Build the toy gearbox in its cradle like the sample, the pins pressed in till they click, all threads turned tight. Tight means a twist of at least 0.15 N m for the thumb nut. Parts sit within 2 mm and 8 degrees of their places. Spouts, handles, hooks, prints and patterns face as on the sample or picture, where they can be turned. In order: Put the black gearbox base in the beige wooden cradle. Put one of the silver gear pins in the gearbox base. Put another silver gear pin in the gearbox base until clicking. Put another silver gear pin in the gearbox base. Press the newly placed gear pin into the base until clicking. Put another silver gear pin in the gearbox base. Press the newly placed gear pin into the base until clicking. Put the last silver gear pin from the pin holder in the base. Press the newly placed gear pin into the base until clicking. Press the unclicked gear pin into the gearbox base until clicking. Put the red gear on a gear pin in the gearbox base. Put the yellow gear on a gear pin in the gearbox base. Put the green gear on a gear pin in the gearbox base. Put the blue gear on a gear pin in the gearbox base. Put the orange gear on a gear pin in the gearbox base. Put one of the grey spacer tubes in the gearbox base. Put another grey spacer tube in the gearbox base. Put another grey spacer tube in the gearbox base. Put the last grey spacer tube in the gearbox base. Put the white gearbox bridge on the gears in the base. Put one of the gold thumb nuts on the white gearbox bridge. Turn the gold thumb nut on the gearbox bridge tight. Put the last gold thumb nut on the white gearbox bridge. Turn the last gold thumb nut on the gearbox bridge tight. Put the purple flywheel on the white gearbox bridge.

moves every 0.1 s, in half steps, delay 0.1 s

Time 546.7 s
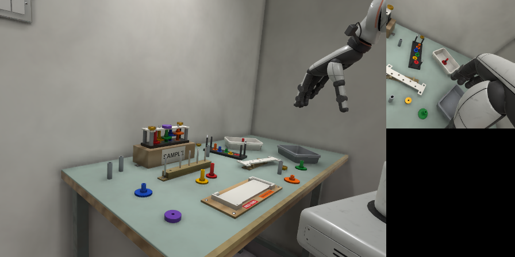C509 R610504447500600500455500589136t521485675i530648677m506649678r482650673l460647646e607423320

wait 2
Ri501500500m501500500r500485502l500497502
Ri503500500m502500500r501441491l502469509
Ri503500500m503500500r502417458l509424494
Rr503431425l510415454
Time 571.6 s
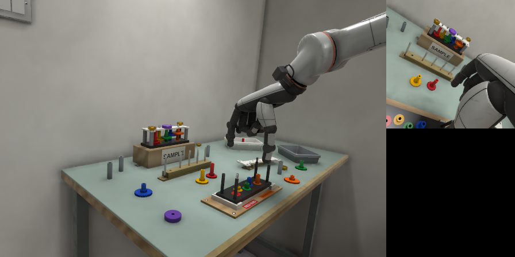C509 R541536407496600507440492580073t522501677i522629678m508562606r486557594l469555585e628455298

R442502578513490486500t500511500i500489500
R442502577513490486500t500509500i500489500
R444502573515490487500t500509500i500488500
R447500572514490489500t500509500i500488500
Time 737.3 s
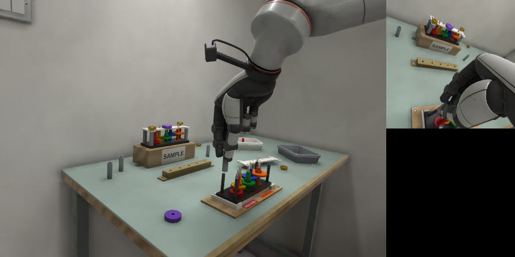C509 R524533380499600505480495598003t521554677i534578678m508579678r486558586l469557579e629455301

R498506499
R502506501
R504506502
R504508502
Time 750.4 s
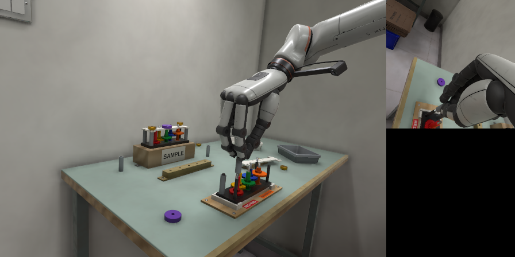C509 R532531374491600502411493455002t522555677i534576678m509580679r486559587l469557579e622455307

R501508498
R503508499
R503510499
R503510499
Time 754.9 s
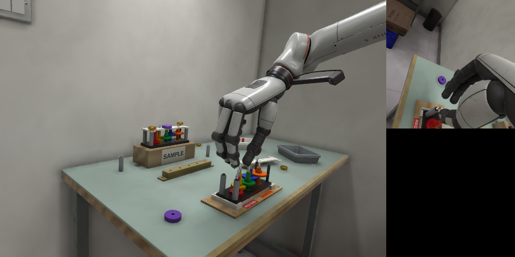C509 R531534375490600502410492457021t522546677i534588678m509588678r486557594l469556584e621455308

R435492537499524497500
R420504545498530499500
R414508549500534500500
R410508552502536501500
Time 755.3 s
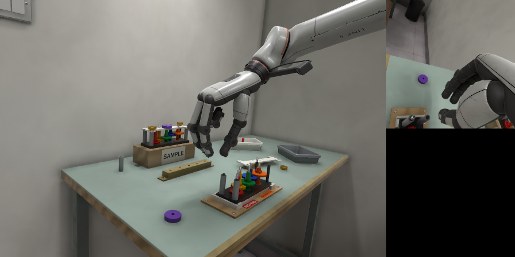C509 R516533383493600501403494475021t522546677i534588678m509588678r486557594l470555584e616456314

R410506552501534503500
R411506550501534503500
R410508552501536503500
R408506551503536504500
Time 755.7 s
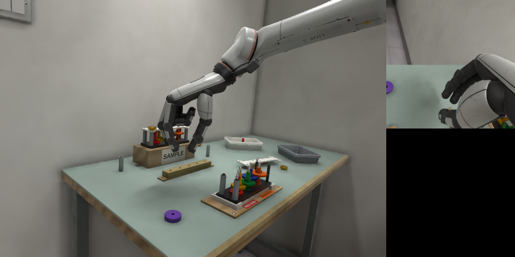C509 R496535394495600501400495500021t522546677i534588678m509588678r486557594l470555584e606459323

R411506550503534504500
R411506550501534503500
R410508552501536503500
R411506550504534502500
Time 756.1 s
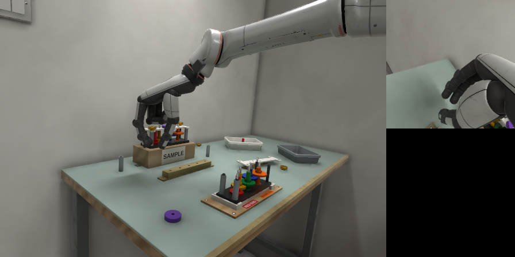C509 R476536405496600501404496526021t522546677i534588678m509588678r486557594l470555584e592466332

R412504548504532502500
R423504543503530504500
R438506536503526504500
R455506525503518504500
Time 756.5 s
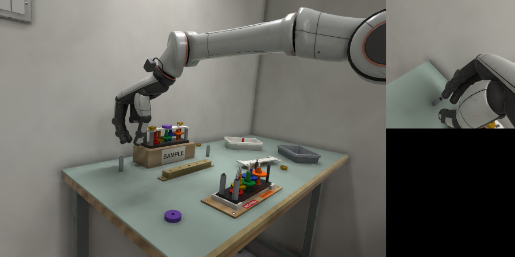C509 R458538415496600502413496548021t522546677i534588678m509588678r486557594l470555584e577479340

R473508514502510501500
R488506507502504501500
hold
hold
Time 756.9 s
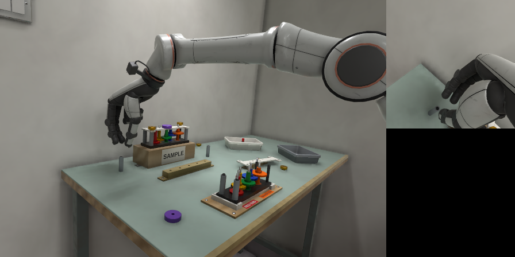C509 R452540418496600502416496554021t522546677i534588678m509588678r486557594l470555584e570487343

hold
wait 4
R502496496
hold
hold
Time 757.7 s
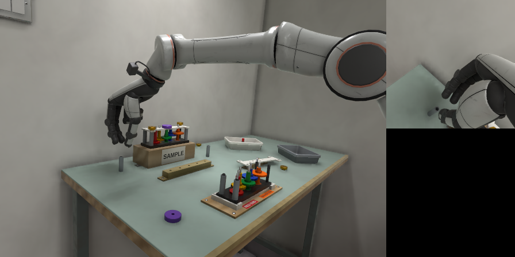C509 R452540418496600503416495554021t522546677i534588678m509588678r486557594l470555584e570486343

R503498499
R503500499
R501514498
R499530497
R498540495
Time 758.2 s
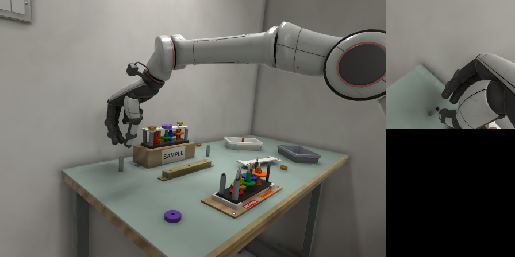C509 R452541418496600503416495554021t522546677i534588678m509588678r486557594l470555584e570486343

R500542496
R501536498
R503528499
R503512499
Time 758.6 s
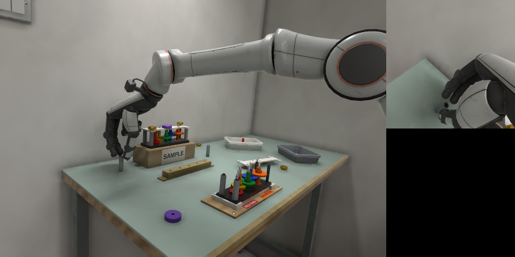C509 R452550418496600503416495554021t522546677i534588678m509588678r486557594l470555584e570486343

hold
hold
hold
Rt499504500i500497500m500497500
Rt499506500i500495500m500495500
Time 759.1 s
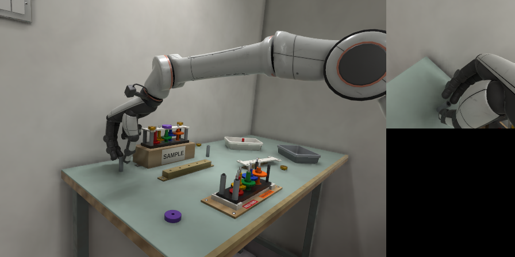C509 R452552418496600503416495554020t522546677i534588678m509588678r486557594l470555584e570486343

Rt500506500i500495500m500495500
Rt500506500i500494500m500495500
Rt500506500i500494500m500495500
Rt500506500i500494500m500495500
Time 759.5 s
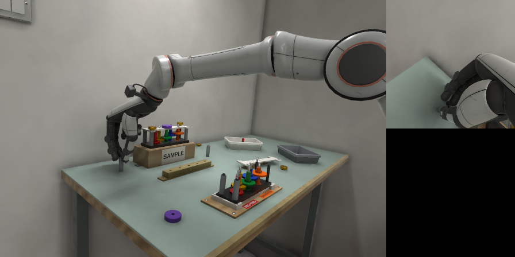C509 R452552418496600503416495554006t521553677i534581678m509582678r486557594l470555584e570486343

Rt500502499i500498499m500499499
Rt500505498i499498499m499498499r500500498l500500499
R502496496r500500496l500501497
R502478496t501506498i499497499m500497499r500500496l501500496
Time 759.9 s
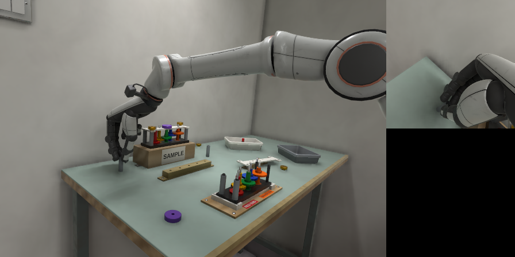C509 R452552418496600503416495554003t521555677i534579678m509580678r486557593l470556584e570486343

R505458498r500500496l501501496
R519434498
R536424495500498500500r500501497l500501498
R562428492500494500500
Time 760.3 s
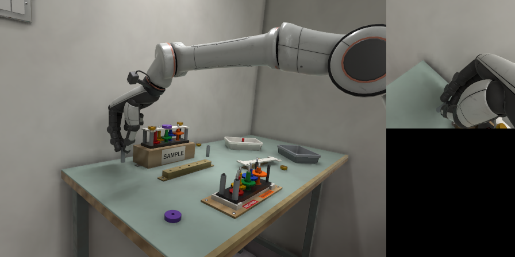C509 R454542417496600503416495554003t521555677i534579678m509580678r486557588l470557579e571484342

R585450490500492500500
R600470491500490500500
R607482490498488499500
R613488488498490499500
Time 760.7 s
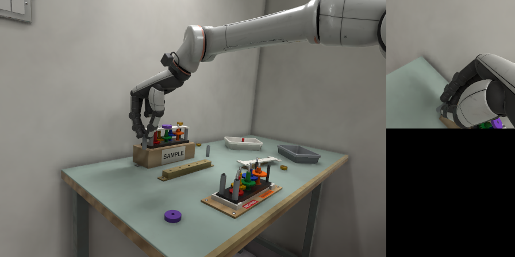C509 R472533416495600503413494548003t521555677i534579678m509580678r486558587l470557578e585472336

R613488488498490499500
R613488488498488499500
R612490490499488497500
R614488489499490497500
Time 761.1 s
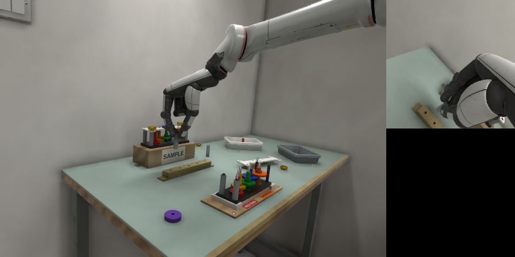C509 R496530414494600503409493541003t521555677i534579678m509580678r486558587l470557578e601462328

R611488487497490496500
R613488488497488496500
R612490490496488498500
R612488490498488499500
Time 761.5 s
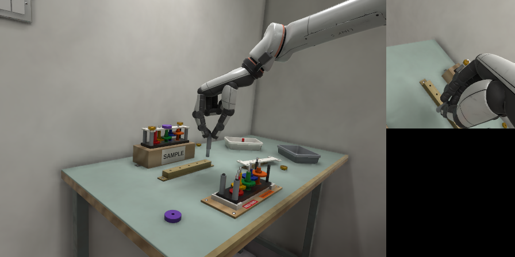C509 R520528412494600503406493533003t521555677i534579678m509580678r486558587l470557578e614457319

R612488490499490497500
R603488490497490496500
R596492491497490496500
R576500495497492496500
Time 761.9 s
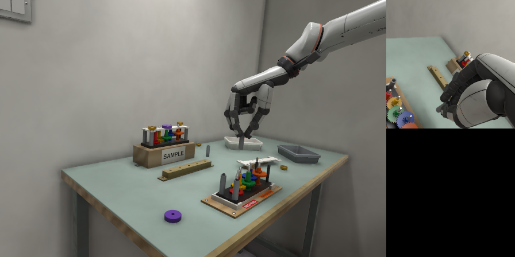C509 R543525410493600502404493526003t521555677i534579678m509580678r486558587l470557578e621455311

R554508495497494496500
R530518497
R513522500
R504516500
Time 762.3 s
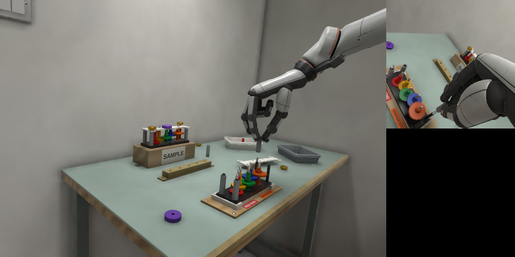C509 R553528410494600502403494523003t521555677i534579678m509580678r486558587l470557578e623455308

hold
hold
R500498500
hold
R501502498502500501500
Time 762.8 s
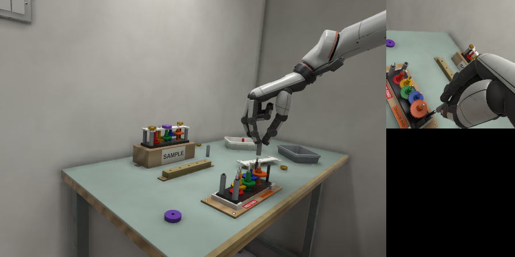C509 R553529410495600501403495523003t521555677i534579678m509580678r486558587l470557578e623455309

R502504496504500502500
R502504496503500504500
R501504498503500504500
R501504498
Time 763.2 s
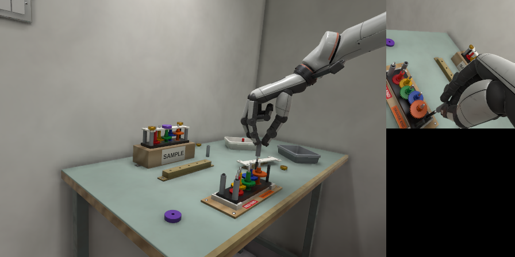C509 R553530410494600503403493523003t521555677i534579678m509580678r486558587l470557578e623455308

R501506498502500501500
R502508501
R500506500
R500506500
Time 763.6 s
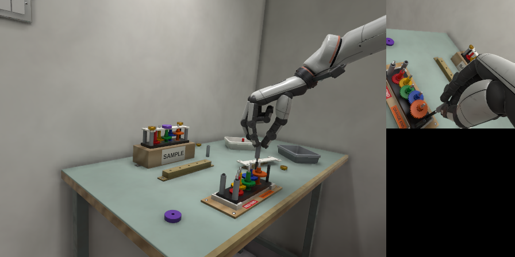C509 R553532410493600504403492522003t521555677i534579678m509580678r486558587l470557578e623455307

R500508500
R503510499
R503510499
R503510499
